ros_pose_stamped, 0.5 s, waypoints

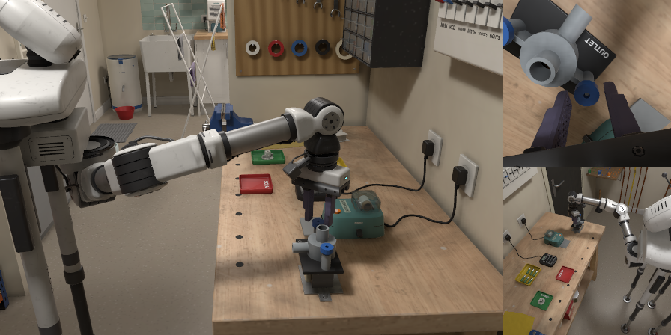R 734 -297 123, 1 0 -100, -66 75 0, 36. Base. Camera 424 -1111 597, 18 91 -38, 98 -20 -1
pose: {position: {x: 0.7337, y: -0.2972, z: 0.1231}, orientation: {x: -0.355, y: 0.935, z: -0.001, w: 0.002}}
gripper: {position: 0.0360}
base: {forward: 0.0000, left: 0.0000, turn_left: 0.000}

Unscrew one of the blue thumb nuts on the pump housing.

pose: {position: {x: 0.7337, y: -0.2972, z: 0.1171}, orientation: {x: -0.355, y: 0.935, z: -0.001, w: 0.003}}
gripper: {position: 0.0180}
